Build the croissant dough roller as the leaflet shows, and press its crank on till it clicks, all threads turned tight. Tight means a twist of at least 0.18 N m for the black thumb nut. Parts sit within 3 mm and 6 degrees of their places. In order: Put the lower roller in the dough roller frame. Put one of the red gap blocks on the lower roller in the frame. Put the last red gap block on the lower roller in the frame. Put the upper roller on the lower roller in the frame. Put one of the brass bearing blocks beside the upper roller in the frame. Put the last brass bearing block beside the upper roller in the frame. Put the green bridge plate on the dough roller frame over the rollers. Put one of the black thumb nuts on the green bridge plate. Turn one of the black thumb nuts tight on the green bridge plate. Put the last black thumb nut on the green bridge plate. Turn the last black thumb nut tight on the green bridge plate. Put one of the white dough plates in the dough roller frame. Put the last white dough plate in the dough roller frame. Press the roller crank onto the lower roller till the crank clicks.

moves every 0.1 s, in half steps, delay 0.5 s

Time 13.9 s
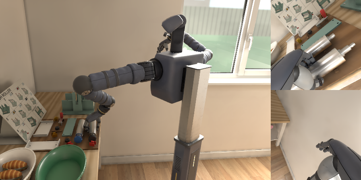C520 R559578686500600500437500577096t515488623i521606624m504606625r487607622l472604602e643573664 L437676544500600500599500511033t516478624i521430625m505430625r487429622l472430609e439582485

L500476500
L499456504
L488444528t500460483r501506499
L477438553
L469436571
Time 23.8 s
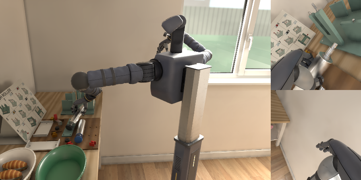C520 R559578686500600500437500577096t515488623i521606624m504606625r487607622l472604602e642574665 L410665577488599496594510467030t518475624i521431625m503430626r487429621l473433609e433581498

L474500503503474494500
L470504504505468491500t498461483m502515495
L468510504505468491500
L470512504505470493500
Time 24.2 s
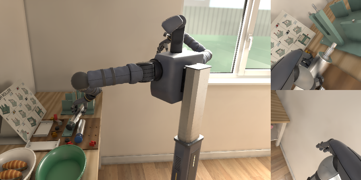C520 R559578686500600500437500577096t515488623i521606624m504606625r487607622l472604602e642574665 L409665577488599496594510467029t518475624i520432625m503430625r488429621l473434609e433581499

L474514501505472493500
L478516501505474493500
L484516500503482496500
L490514501504492499500
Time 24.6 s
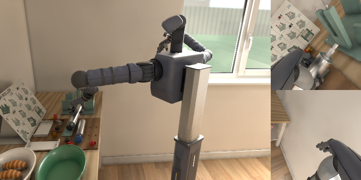C520 R559578686500600500437500577096t515488623i521606624m504606625r487607622l472604602e642574664 L404665577493600497599506484030t517476624i520432625m503430625r488429621l473434609e432581503

L494516501504496499500
L496516501502496500500
L498508500t500461484m500512496r500505499l501505499
hold
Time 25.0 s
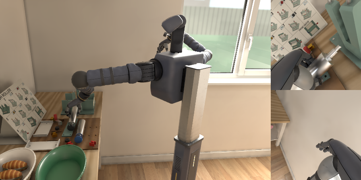C520 R559578686500600500437500577096t515488623i521606624m504606625r487607622l472604602e642574665 L398670578500600499600501507028t515475624i520432625m504431625r488429621l473431609e431584509

hold
hold
hold
hold
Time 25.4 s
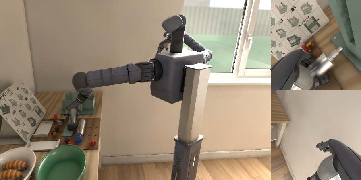C520 R559578686500600500437500577096t515488623i521606624m504606625r487607622l472604602e642574665 L397674578500600499599500510028t515475624i520432625m504432625r488430621l473431609e431585511

L504496497
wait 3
L500500500
L500506500t499470489i501516495m500508497r500503500l501503500
Lt499489498i500506499m500503499r500501500l500501500
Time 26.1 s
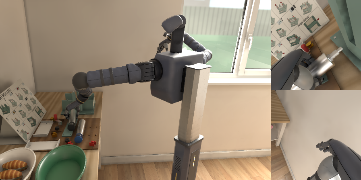C520 R559578686500600500437500577096t515488623i521606624m504606625r487607622l472604602e642574664 L397674578500600500600500510028t515475624i520432625m504432625r488430621l473431609e431585511

Lt500501500i500499500m500499500r500499500l500499500
Lt500502500i499498500m500498500r500498500l500498500
Lt500502500i500497500m500497500r500496500l500496500
Lt500502500i500496500m500496500r500495500l500495500
Lt500509500i501489500m500488500r500489500l500490500
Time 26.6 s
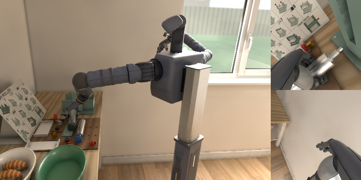C520 R559578686500600500437500577096t515488623i521606624m504606625r487607622l472604602e642574665 L397675578500600500599500510028t515475624i520432625m504432625r488430621l473430609e431586511

Lt500509500i501488500m500491500r500493500
Lt500506500i501493500l499494500
Lt500501500i501500500
hold
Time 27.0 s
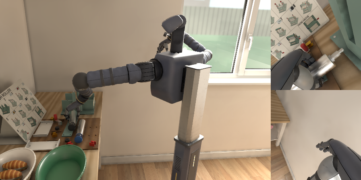C520 R559578686500600500437500577096t515488623i521606624m504606625r487607622l472604602e642574665 L397675578500600500599500510036t515480624i520428625m504429625r488427621l473427609e431586511

hold
hold
hold
hold
